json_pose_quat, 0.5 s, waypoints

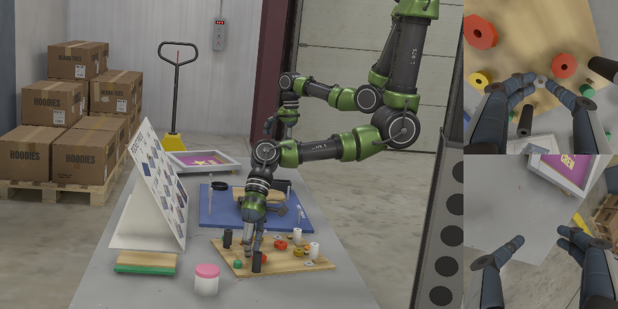R 521 -414 141, 46 -21 -86, 79 -35 51, 52, tips 0 -35 145, 12 34 146, -12 34 147. L 385 416 25, 0 0 -100, 0 100 0, 15, tips 0 16 146, 12 -16 147, -12 -16 146. Base. Camera 101 1660 587, 26 -93 -24, -95 -29 8
{"right": {"position": [0.521, -0.414, 0.141], "rotation": [0.220, 0.809, 0.526, 0.142], "gripper": 0.052, "thumb": [0.000, -0.035, 0.145], "index": [0.012, 0.034, 0.146], "middle": [-0.012, 0.034, 0.147]}, "left": {"position": [0.385, 0.416, 0.025], "rotation": [0.001, 0.002, 1.000, -0.002], "gripper": 0.015, "thumb": [0.000, 0.016, 0.146], "index": [0.012, -0.016, 0.147], "middle": [-0.012, -0.016, 0.146]}, "base": [0.000, 0.000, 0.000]}

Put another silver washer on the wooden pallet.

{"right": {"position": [0.522, -0.414, 0.140], "middle": [-0.012, 0.035, 0.147]}, "left": {"position": [0.384, 0.416, 0.024], "rotation": [-0.003, 0.002, 1.000, 0.001], "gripper": 0.000, "thumb": [0.000, 0.007, 0.146], "index": [0.012, -0.012, 0.147], "middle": [-0.012, -0.010, 0.146]}, "base": [0.000, 0.000, -0.001]}
